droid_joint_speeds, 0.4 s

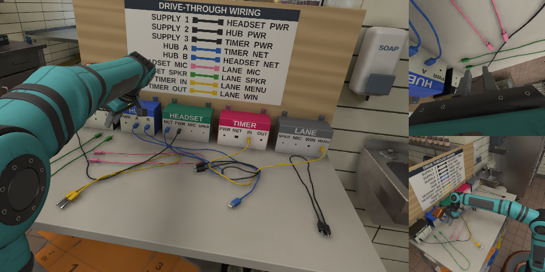R joints 11 10 87 31 74 -78, 804 -38 111, 27 45 -85, -87 50 -1, 26. Base. Camera -28 -227 490, 88 -14 -46, -12 -99 6

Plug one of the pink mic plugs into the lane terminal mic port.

[-0.11, 0.06, 0.06, -0.05, 0.29, -0.71, 0.77, 0.000, 0.000, 0.000]
